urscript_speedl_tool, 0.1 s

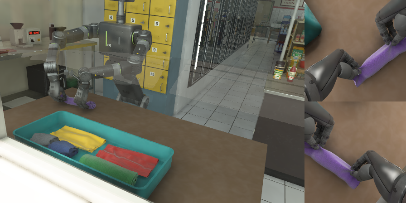R -508 628 1452, 33 77 55, -17 62 -76, 0, tips 15 34 125, 21 49 125, 6 49 125, -13 48 122, -28 50 110. L -370 628 1396, 17 76 62, 43 -63 65, 1, tips 19 -33 125, 21 -49 125, 2 -47 125, -13 -48 122, -28 -50 110. Base. Camera 1463, 3 38 92, 100 -9 0

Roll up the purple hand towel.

speedl(in_tool([0.000, 0.000, -0.008, -0.08, -0.01, -0.01]), a=5) # right
rq_move(136) # right
set_thumb([-0.013, -0.277, 0.034]) # right
set_index([0.003, 0.242, 0.012]) # right
set_middle([-0.005, 0.215, 0.005]) # right
set_ring([-0.003, 0.163, -0.011]) # right
set_little([0.006, 0.157, -0.017]) # right
speedl(in_tool([-0.002, 0.000, -0.013, 0.10, -0.05, 0.01]), a=5) # left
rq_move(141) # left
set_thumb([-0.011, 0.274, 0.040]) # left
set_index([0.004, -0.249, 0.016]) # left
set_middle([-0.006, -0.187, 0.011]) # left
set_ring([0.003, -0.175, -0.008]) # left
set_little([0.020, -0.151, -0.020]) # left
set_base([0.000, 0.000, 0.00])
